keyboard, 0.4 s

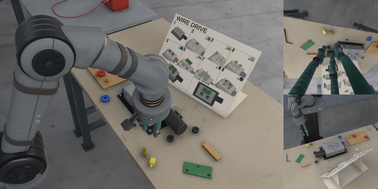R 45 682 547, 6 96 26, -100 4 8, 32. Base. Camera 877, 1 70 71, 100 -2 0

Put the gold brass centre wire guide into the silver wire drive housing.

> a4 f21 s8 i5 e15 j6
